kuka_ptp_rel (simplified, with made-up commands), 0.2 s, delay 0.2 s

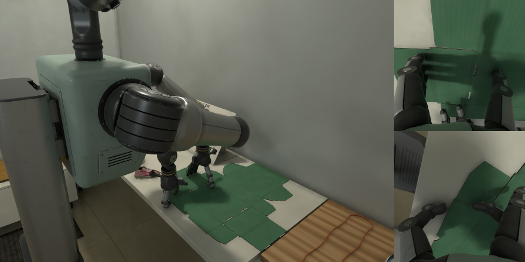R joints 70 -7 -111 90 -67 -28 156, 357 123 4, 14 8 -99, 85 50 16, 45, tips 0 -32 128, 23 101 131, 0 31 130, -23 101 131. L joints 88 20 -127 80 -53 3 -118, 549 161 17, 0 1 -100, 1 -100 -1, 126, tips 0 76 145, 23 -74 147, 0 -74 147, -23 -74 147. Torso joints 813. Base. Camera -161 -653 702, 59 71 -38, 78 -63 2

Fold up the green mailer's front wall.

R: PTP_REL {A1 0.22, A2 0.17, A3 0.28, A4 -0.71, A5 0.18, A6 0.53, A7 -0.92}
R: GRIP(46.8)
L: PTP_REL {A1 -0.04, A2 -0.06, A3 -0.01, A4 -0.14, A5 0.01, A6 0.07, A7 -0.05}
L: GRIP(116.8)
L: SET_middle({middle_x 0.0, middle_y -0.9, middle_z 0.1})
